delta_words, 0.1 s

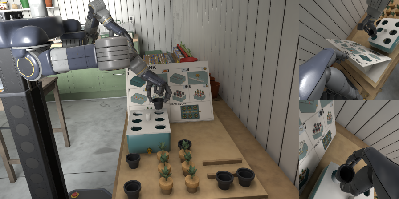R 12 387 982, -1 100 0, 100 1 -8, 46, tips 15 16 124, 24 77 125, 7 78 125, -10 42 56, -22 41 51. L -167 199 1230, 0 100 0, -92 0 40, 96, tips 15 12 123, 21 -106 124, 4 -106 125, -13 -107 122, -28 -104 102. Base. Camera 560, -2 37 93, 100 6 0

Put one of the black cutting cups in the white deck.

R right 1 down 8 away 1 tipaway 0 close 15t501512499i499494499m500495499r500500500l500500500 L right 0 tipaway 0 B500500500
